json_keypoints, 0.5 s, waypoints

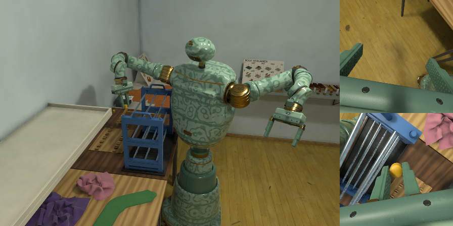R 390 -259 394, 5 23 -97, 98 -20 0, 21. L 243 527 442, 63 0 -78, -18 -97 -15, 110. Base. Camera 1210 754 1004, -68 -57 -46, -65 76 2
{"right": {"points": [383.8, -286.7, 510.8, 369.6, -255.2, 394.0, 409.6, -263.3, 394.1]}, "left": {"points": [167.2, 526.3, 535.1, 231.3, 463.4, 432.3, 254.7, 589.8, 451.8]}, "base": [0.0, 0.0, 0.000]}

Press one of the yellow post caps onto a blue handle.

{"right": {"points": [352.6, -181.0, 558.3, 352.5, -151.0, 441.7, 371.5, -157.7, 441.7]}, "left": {"points": [167.3, 526.3, 534.8, 231.3, 463.3, 432.1, 254.8, 589.7, 451.4]}, "base": [0.1, 0.1, 0.001]}
